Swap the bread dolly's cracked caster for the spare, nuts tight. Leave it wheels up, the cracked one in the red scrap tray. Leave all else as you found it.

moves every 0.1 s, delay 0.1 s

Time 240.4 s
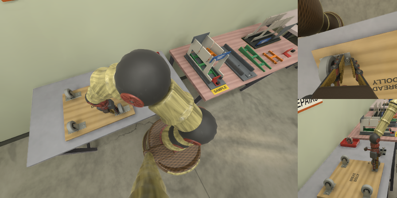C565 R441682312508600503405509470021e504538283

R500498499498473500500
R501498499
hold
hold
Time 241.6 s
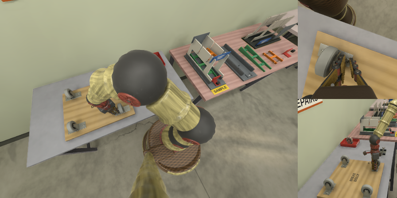C565 R441685312508600503430508429014e503539283

hold
R501498499500502500500
R501498500501514501500
R502498500502529501500
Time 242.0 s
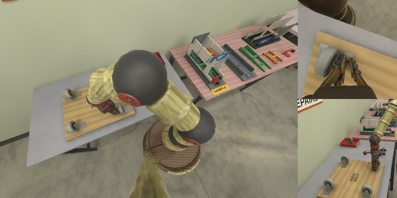C565 R441685312508600503429508430012e503539283

R502498500504544502500
R502498500505554502500
R502498499505559502500
R502498499505560502500
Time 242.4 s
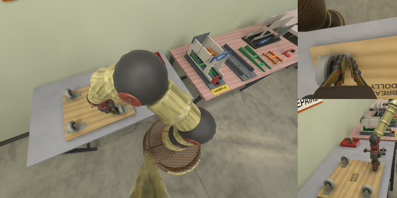C565 R441685313507600503402508480012e503539284

R502498499505560502500
R502498499505560502500
R502498499504560502500
R502498499505560502500
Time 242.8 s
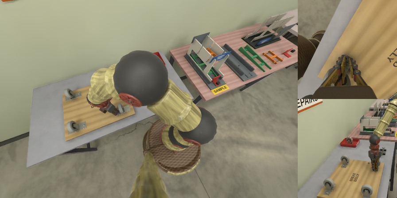C565 R441685313508600503421504562012e504539283

R502498499505560502500
R502498499505560502500
R502498499505560502500
R502498499505560502500
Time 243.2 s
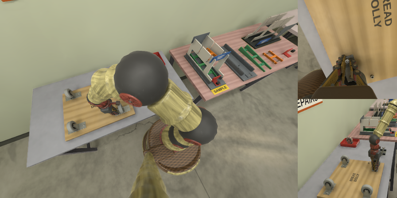C565 R441685313507600502496498600012e504539283

R501498499505560502500
R501498499505561502500
R501498499505561502500
R501498499505560502500
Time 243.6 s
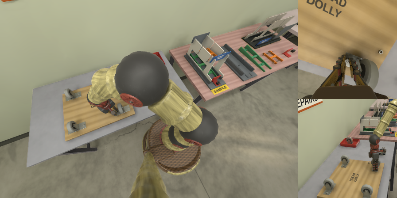C565 R441685313507600502574493567012e504540283

R501498499505560502500
R501498499505560502500
R501498499505560502500
R501498499505560502500
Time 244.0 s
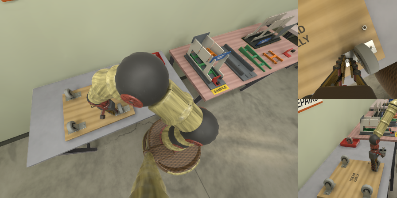C565 R441685312508600502599493487012e504540283

R501498499505560502500
R501498499505559502500
R501498499505551502500
R501498500505539502510
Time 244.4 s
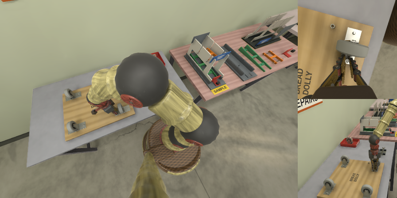C565 R441685312508600502555497416012e504540283

R501498500503522501509
hold
hold
R501498500501500500500
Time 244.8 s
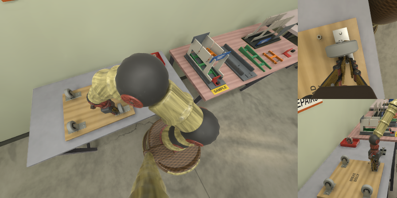C565 R441685313508600502521501402012e504540283

R501498500501500500500
R501497501501499500500
R501493500500495500500
R501490500499487499500
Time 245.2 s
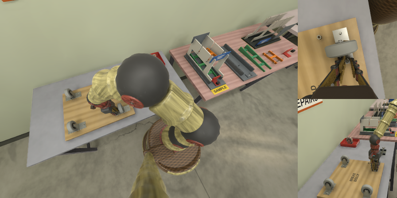C565 R441685313508600503521502402020e504540283

R501489500498469499500
R500489501498450499500
R499489501497440499500
R498489500497438498500
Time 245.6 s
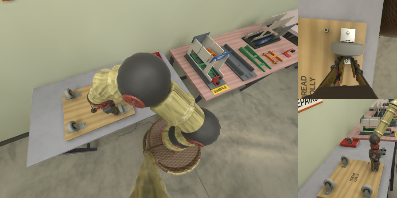C565 R442685312508600502558497418021e505540283

R498490500497438498500
R502499499496439497500
R502501500496439498500
R501499500496439498500
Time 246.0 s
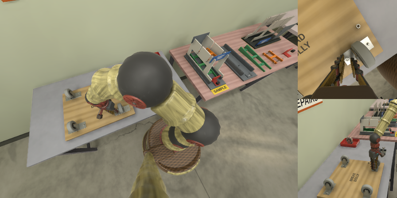C565 R441682313508600504599492494021e505539283

R502498499496439498500
R501498499496439497500
R501499499496439497500
R501499499496440498500
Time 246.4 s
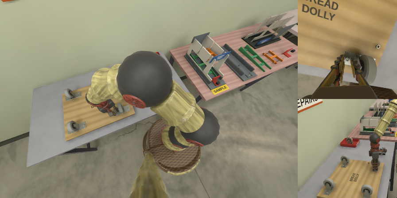C565 R441683313508600504568492573021e505538283

R502499499495440498500
R502498500496439498500
R501498500496439498500
R500498499496439498500
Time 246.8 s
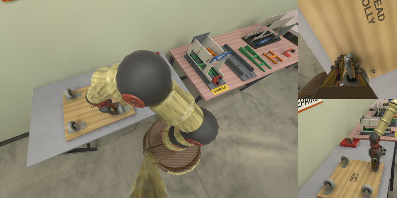C565 R441683313508600503488498599021e505538283

R500498498496439497500
R500498499496439497500
R501499499496439498500
R502499499496439498500
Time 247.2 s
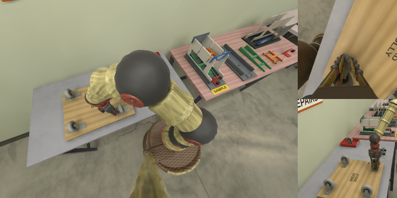C565 R441682312508600503416505554021e504538283

R503498499496439498500
R502498500496440498500
R501498500496446498500
R501498500497456498500
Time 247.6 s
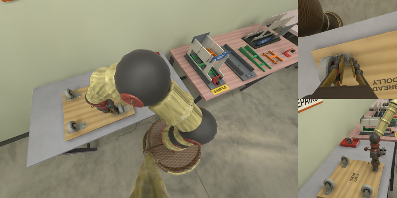C565 R441683313508600504405508470021e504538283

R501498499498474499500
R501498499499490500500
hold
hold
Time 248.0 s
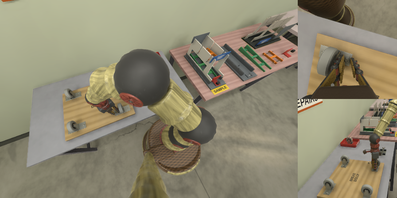C565 R441683312508600503426508433021e504538283

R502498500502517501500
R502499500503534502500
R502499500503542502500
R501499499502540502500
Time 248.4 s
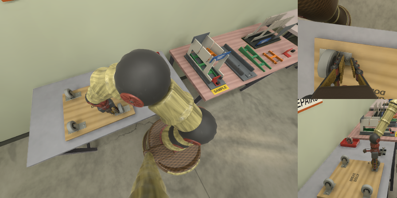C565 R441683313508600504413508452021e504538283

R501503499502526501500
R501507500501510500479
hold
hold
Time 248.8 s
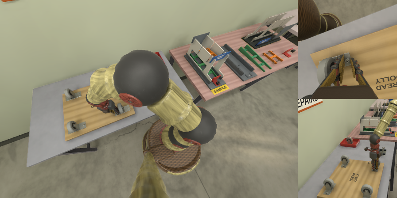C565 R441684313508600504401508489021e503539283

R502498499
hold
hold
hold
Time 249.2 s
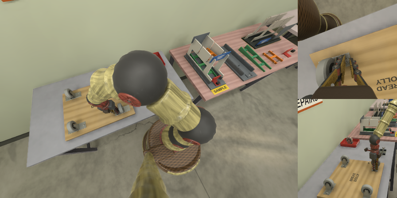C565 R441685313508600504401508488014e503539284

hold
hold
hold
R501499499500503500500
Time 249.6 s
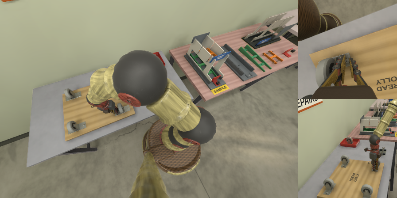C565 R441685313508600503401508488013e503539284

R501499499501518501500
R501499499503536502500
R501499499504550502500
R502499499504557502500
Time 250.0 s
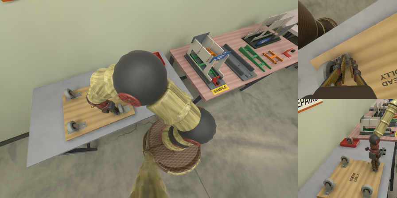C565 R441685313508600503401507514012e503539283

R502499499504560503500
R501499499505561503500
R501499499505561502500
R501499499505561502500
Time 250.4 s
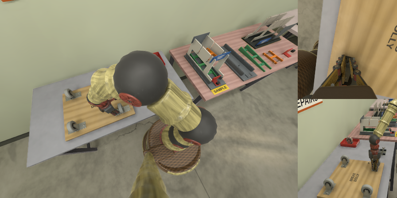C565 R441685313508600503445502583012e503539283

R501499499505561503500
R501499499506561503500
R501499499505561502500
R501499499505561502500
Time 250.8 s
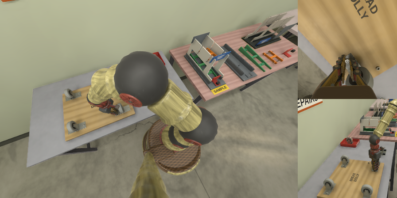C565 R441685313507600503529495596012e503539283

R501499499505561502500
R501499499505561502500
R501499499505561502500
R501499499505561502500
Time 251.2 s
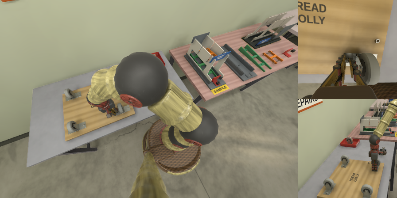C565 R441685313508600503592492538012e503540283

R501499499505561503500
R501499499505561503500
R501499499505561503500
R501499499505560503500
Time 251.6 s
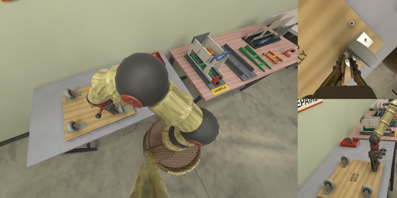C565 R441685313508600503588494453012e503540283

R501498499505555502500
R501498499504546502510
R501498499503528501508
hold
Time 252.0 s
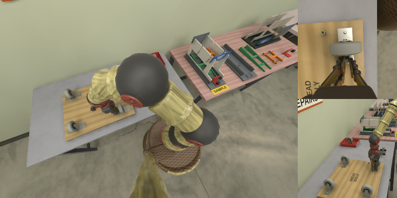C565 R441685312508600502530500405012e504540283

R501498500502502500500
hold
hold
R501498501500498500500
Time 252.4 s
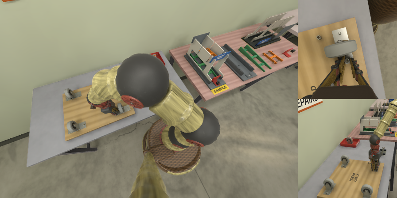C565 R441685313508600503520502402020e504540284

R501494500500494500500
R501490500500487500500
R501489500498469499500
R501489501497450498500
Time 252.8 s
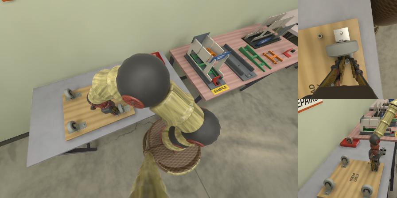C565 R442685312508600503528501404020e505540283

R499489502497440498500
R498490501497438499500
R498490500497438499500
R502497498496438498500
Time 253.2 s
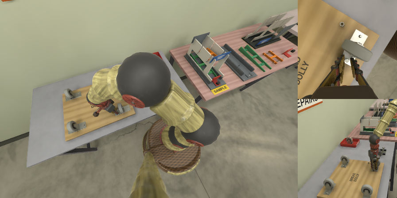C565 R441683313507600503587495451020e506539282

R502500499496439497500
R501500500496440497500
R501499500496439498500
R501498499496439498500
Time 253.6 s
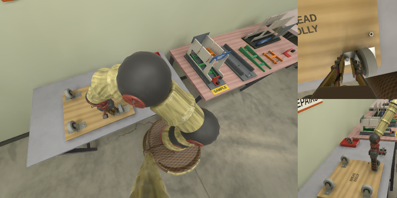C565 R441683313508600503593491536020e505539283

R502498499496439498500
R502498499496439498500
R501499500496439498500
R501498500496439498500
